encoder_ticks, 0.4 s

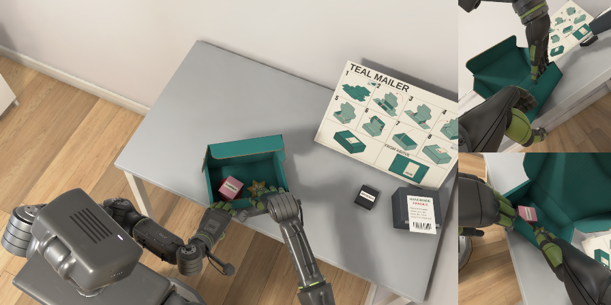R joints 51 53 -50 113 65 -84 7, 441 -224 863, -16 -22 -96, 73 63 -27, 28, tips 55 104 74, 27 143 97, 4 151 106, -18 145 97, -40 123 85. L joints 35 -5 -82 108 -29 -108 74, 377 -115 841, 42 1 -91, -91 -4 -42, 46, tips 15 -16 125, 21 -77 125, 4 -77 125, -13 -78 122, -27 -80 109. Torso joints 374. Base. Camera -33 -336 2136, 42 23 -88, 50 -87 1
2629,2649,1476,3336,2791,1096,2127,28,55,104,74,27,143,97,4,151,106,-18,145,97,-40,123,85,2445,1992,1111,3275,1716,818,2888,46,15,-16,125,21,-77,125,4,-77,125,-13,-78,122,-27,-80,109,374,0,0,2048

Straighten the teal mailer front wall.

2609,2636,1466,3430,2712,1043,2340,29,55,104,74,27,144,97,4,154,102,-18,145,97,-40,123,85,2444,2069,1118,3357,1735,839,2874,46,15,-16,125,21,-78,125,4,-77,125,-13,-78,122,-27,-80,109,374,0,0,2048
